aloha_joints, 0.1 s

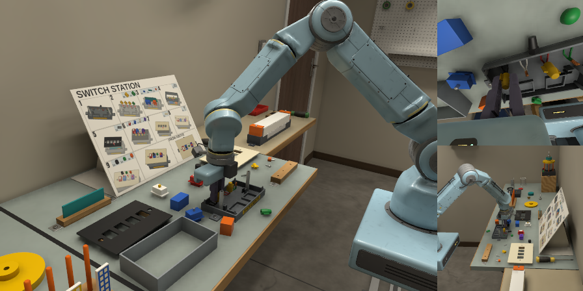R joints -13 43 27 101 -40 49 -135, 506 273 38, 0 0 -100, -6 -100 0, 14. Torso joints 526. Camera 125 903 437, 49 -80 -34, -84 -54 5
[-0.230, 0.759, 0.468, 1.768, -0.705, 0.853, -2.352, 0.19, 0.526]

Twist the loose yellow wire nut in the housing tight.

[-0.304, 0.733, 0.363, 1.776, -0.587, 0.816, -1.941, 0.13, 0.525]
